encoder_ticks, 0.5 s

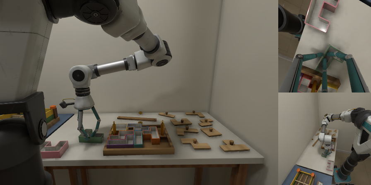R joints 64 51 -97 127 -120 79 -77, 285 -137 32, 0 0 -100, 92 -39 0, 15, tips 0 -13 200, 13 8 199, -12 7 199. Torso joints 500. Base. Camera -336 -196 382, 93 -29 -24, -30 -95 -1
2778,2625,943,3489,681,2948,1170,15,0,-13,200,13,8,199,-12,7,199,500,0,0,2048

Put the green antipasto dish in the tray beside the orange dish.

2775,2625,942,3486,679,2945,1168,3,0,-9,199,5,3,199,-7,4,200,500,0,0,2048
